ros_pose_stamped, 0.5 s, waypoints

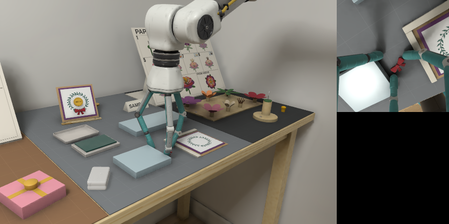R 476 -30 13, 0 0 -100, -90 -43 0, 43, tips 0 -26 200, 23 13 199, -26 17 200. Base. Camera 44 435 329, 63 -70 -33, -73 -68 4
pose: {position: {x: 0.4763, y: -0.0302, z: 0.0132}, orientation: {x: -0.844, y: 0.536, z: -0.002, w: 0.001}}
gripper: {position: 0.0429}
thumb: {thumb_x: 0.0000, thumb_y: -0.0260, thumb_z: 0.1998}
index: {index_x: 0.0226, index_y: 0.0131, index_z: 0.1992}
middle: {middle_x: -0.0263, middle_y: 0.0175, middle_z: 0.2000}
base: {forward: 0.0000, left: 0.0000, turn_left: 0.000}

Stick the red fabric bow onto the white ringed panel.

pose: {position: {x: 0.4757, y: -0.0283, z: 0.0245}, orientation: {x: -0.844, y: 0.537, z: -0.002, w: 0.003}}
gripper: {position: 0.0415}
thumb: {thumb_x: 0.0000, thumb_y: -0.0260, thumb_z: 0.1997}
index: {index_x: 0.0226, index_y: 0.0132, index_z: 0.1991}
middle: {middle_x: -0.0271, middle_y: 0.0120, middle_z: 0.2000}
